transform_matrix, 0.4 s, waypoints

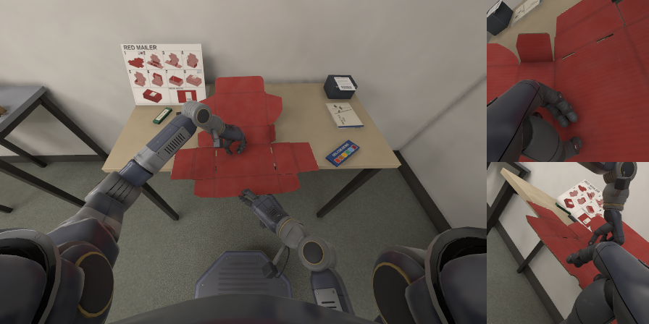R 296 -29 765, 36 28 -89, 70 55 46, 96, tips 15 -12 123, 23 102 125, 6 106 125, -10 40 66, -21 39 59. L 534 35 778, -2 4 -100, -41 91 5, 19, tips 15 -29 124, 23 -63 125, 6 -64 125, -10 -40 66, -21 -39 59. Base. Head 0 55. Camera 103 1 1319, 57 0 -82, 0 -100 0
right matrix: -0.620 0.699 0.356 0.296 0.785 0.550 0.285 -0.029 0.003 0.456 -0.890 0.765; gripper: 0.096; thumb: 0.015 -0.012 0.123; index: 0.023 0.102 0.125; middle: 0.006 0.106 0.125; ring: -0.010 0.040 0.066; little: -0.021 0.039 0.059
left matrix: -0.913 -0.408 -0.016 0.534 -0.408 0.912 0.042 0.035 -0.002 0.045 -0.999 0.778; gripper: 0.019; thumb: 0.015 -0.029 0.124; index: 0.023 -0.063 0.125; middle: 0.006 -0.064 0.125; ring: -0.010 -0.040 0.066; little: -0.021 -0.039 0.059
base: 0.000 0.000 0.000
head: -0.002 0.961

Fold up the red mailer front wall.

right matrix: -0.628 0.636 0.449 0.294 0.778 0.515 0.359 -0.028 -0.003 0.575 -0.818 0.700; index: 0.024 0.106 0.124; ring: -0.010 0.040 0.065
left matrix: -0.912 -0.409 -0.019 0.533 -0.410 0.911 0.049 0.035 -0.002 0.053 -0.999 0.767; gripper: 0.021; index: 0.023 -0.065 0.125; middle: 0.006 -0.065 0.125
